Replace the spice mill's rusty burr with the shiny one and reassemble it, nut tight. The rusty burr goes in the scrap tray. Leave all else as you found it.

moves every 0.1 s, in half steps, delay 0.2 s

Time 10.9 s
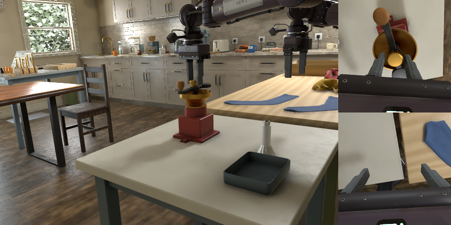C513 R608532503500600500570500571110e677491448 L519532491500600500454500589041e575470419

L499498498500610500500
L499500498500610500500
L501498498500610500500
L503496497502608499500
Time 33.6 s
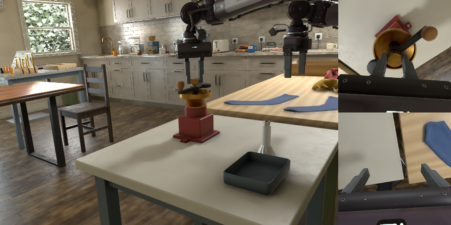C513 R608532504500600500570500571110e677491448 L519531491500600500402500479030e576465425

L503492497500386500500
L503492497500394500500
L503496497500434500500
hold
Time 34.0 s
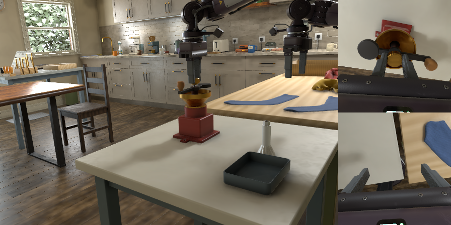C513 R608532503500600500570500571110e677491448 L519531491500600500454500411030e575457432

L503496495500498500500
hold
hold
Le497502497
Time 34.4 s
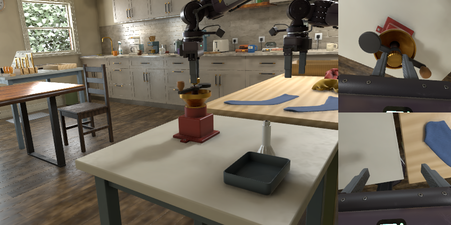C513 R608532504500600500570500571110e676491448 L519531491500600500472500404030e575455433

Le497512490
Le498518486
Le498520484
L503496497e498520484
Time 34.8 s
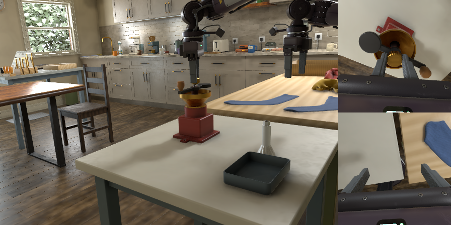C513 R608532504500600500570500571110e676491448 L519530491500600500472500404030e575457432

L503480495500504500500e495512489
L506460492500510500500e494506491
L518442481500524500500e491522475
L532434465500540500500
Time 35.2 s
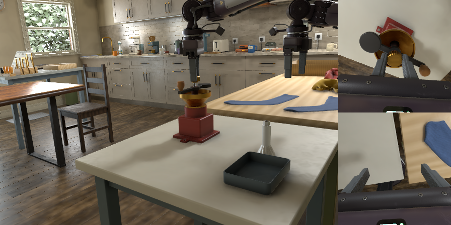C513 R608532504500600500570500571110e676491448 L519528490500600500470500405030e575462428

L549444450500548500500
L563466440500550500500
L568498436499550498500
L567526439499550498500e519550425
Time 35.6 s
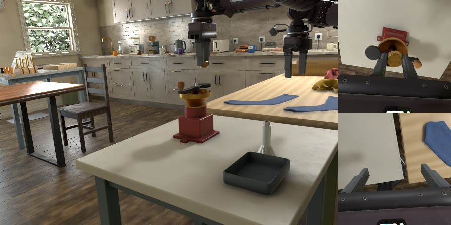C513 R608532504500600500570500571110e676491448 L528516483499600501442500418030e571470416

L555552450498552499500e549550442
L545570459498550501500e562542461
L535580470500550500500
L525586477500550500500
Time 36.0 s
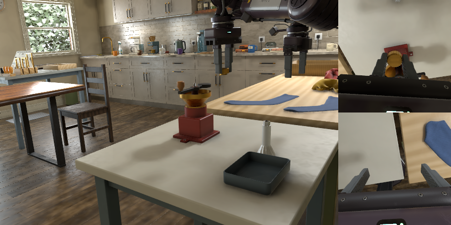C513 R608532503500600500570500571110e676491448 L541524471500600500415500447030e574482398

L518590481500550500500
L515590486501550502500
L511590489501550502500
L508590492501550502500
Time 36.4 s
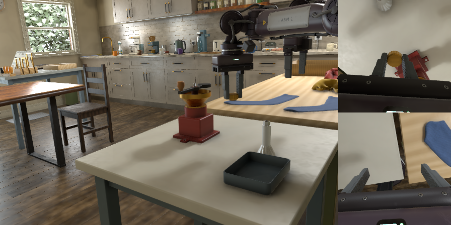C513 R608532504500600500570500571110e676491448 L546544466501600500402500483030e589487395

L505588495502548499500e527502507
L503584497502544499500e507502502
L501566498502530501500e494498502
L499544498502516501500e491496506
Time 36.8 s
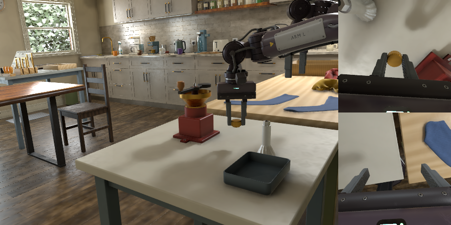C513 R608532504500600500570500571110e676491448 L548562465500600499401501516030e599488397

L499520498
L500504500500502500500
hold
hold
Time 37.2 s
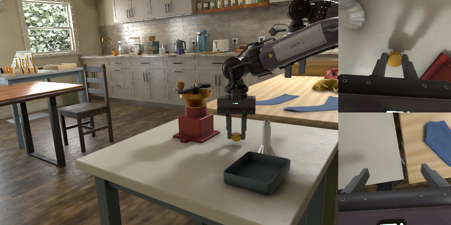C513 R608532504500600500570500571110e676491448 L548573465500600500405500531030e599488397

hold
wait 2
L499496496
hold
L501498498
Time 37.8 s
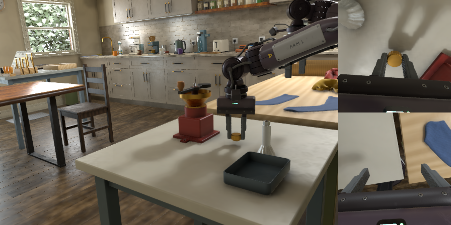C513 R608532504500600500570500571110e676491448 L548573465500600500405500531030e598488397

hold
hold
L502504499
L502510499
L501512498
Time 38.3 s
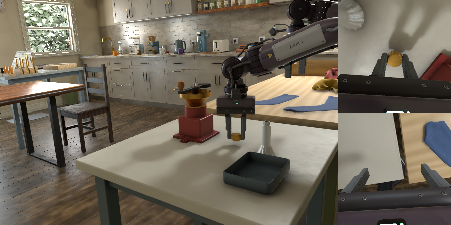C513 R608532504500600500570500571110e676491448 L547573465500600500405500531030e598488397

L501512498501500502515
L502508499
hold
hold
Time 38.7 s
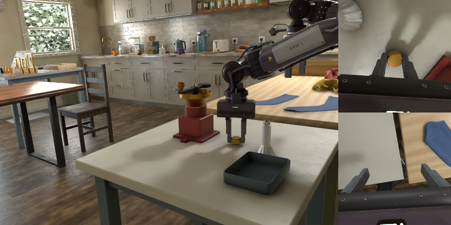C513 R608532504500600500570500571110e676491448 L548576465500600500405500531030e598488398

L499494498500500500504
L499476498e495504491
L501454498500502500500e497506482
L499428498500506500500e498506478
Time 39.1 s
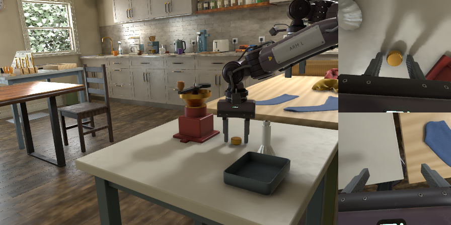C513 R608532504500600500570500571110e676491448 L547575465500600500405500531049e598488398

L496408501500512500500e490504478
L491398506499514498500
L483398513499514498500
L473400524500514500500
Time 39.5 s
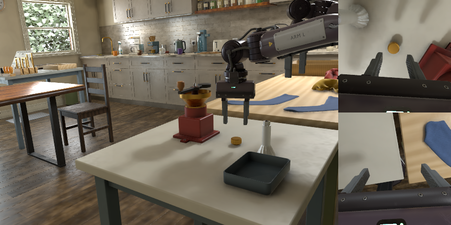C513 R608532503500600500570500571110e676491448 L547558465499600500407499537049e598489392

L466404530500516500500
L456412538500516500500
L448424547500514500500
L440442555500514500500
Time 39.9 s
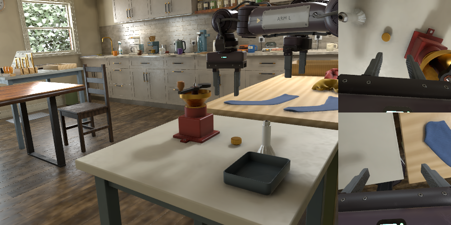C513 R608532504500600500570500571110e676491449 L540537471500600500412499548049e590488394

L433458561500514500500
L435482561500514500500
L442504553500512500500
L465524532500508500500
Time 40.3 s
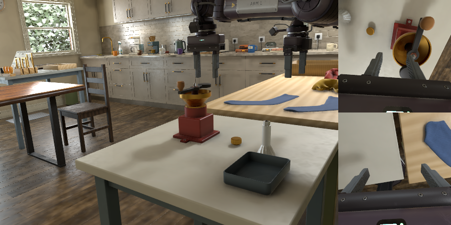C513 R608532504500600500570500571110e676491448 L526526484500600500418500557049e580479409

L487538512502504501500
L498542501502502501500
L501534498
L503520497
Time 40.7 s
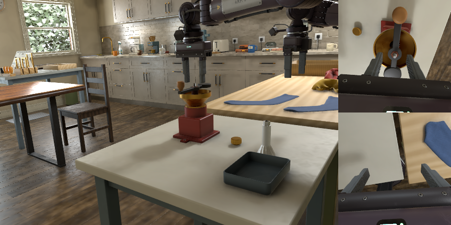C513 R608532504500600500570500571110e677491448 L519532491500600500421500561049e574470418

hold
hold
hold
hold
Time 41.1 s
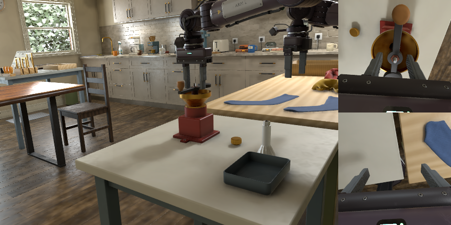C513 R608532503500600500570500571110e676491448 L519536491500600500421500562049e574470419

L501498496
hold
hold
L503498495
hold
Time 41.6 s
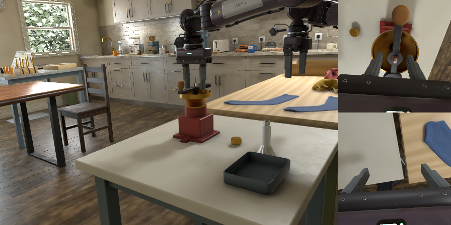C513 R608532504500600500570500571110e676491448 L519536491500600500421500562049e574470419

hold
L501498498
L502500499
L501500502
L500500500
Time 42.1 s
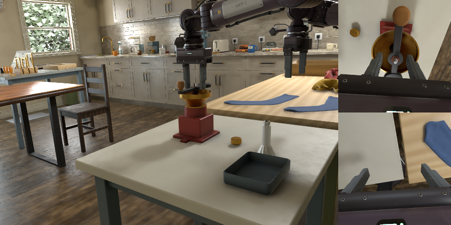C513 R608532504500600500570500571110e676491448 L519536490500600500421500561049e574470419

hold
hold
L501498498501500502473
hold
hold
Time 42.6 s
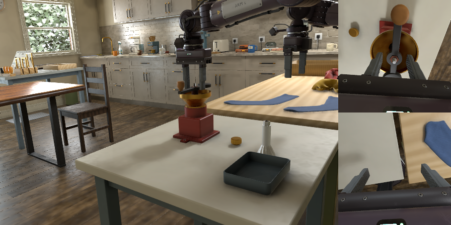C513 R608532504500600500570500571110e676491448 L519536491500600500421500562049e574470419

hold
hold
hold
hold
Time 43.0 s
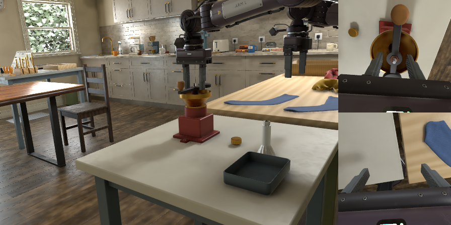C513 R608532504500600500570500571110e676491448 L519536491499600500421499562041e574470419

hold
L503494497
L503482497
L501468498
L503456495
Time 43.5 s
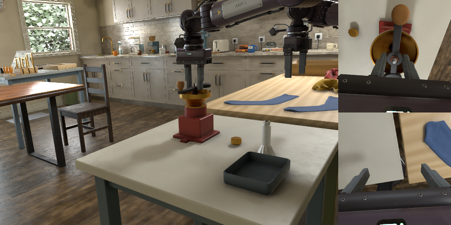C513 R608532504500600500570500571110e676491448 L519536491500600500421499562033e574470419

L503448487
L505456465
L507474440
L508496415
